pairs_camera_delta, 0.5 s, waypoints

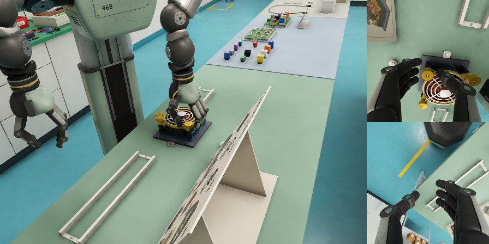R -337 44 735, 8 83 55, 93 -26 27, 35, tips 0 -27 145, 23 25 147, 0 25 147, -23 24 147. L 13 5 901, 9 84 54, -91 -15 39, 36, tips 0 27 145, 23 -21 146, 0 -26 147, -23 -27 146. Base. Camera 573, -8 -84 -54

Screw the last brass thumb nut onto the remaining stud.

R: position x=+0 y=+0 z=+0 grip=-1 thumb thumb_x=+0 thumb_y=+0 thumb_z=+0 index index_x=+0 index_y=+0 index_z=+0 middle middle_x=+0 middle_y=+0 middle_z=-1 ring ring_x=+0 ring_y=+0 ring_z=+0 | L: position x=+1 y=-15 z=-6 rotation rx=-0.2 ry=-0.4 rz=-0.2 grip=-2 thumb thumb_x=+0 thumb_y=-1 thumb_z=+0 index index_x=+0 index_y=-3 index_z=+0 middle middle_x=+0 middle_y=+1 middle_z=+0 ring ring_x=+0 ring_y=+1 ring_z=+0 | base forward=+0 left=+0 turn_left=+0.0
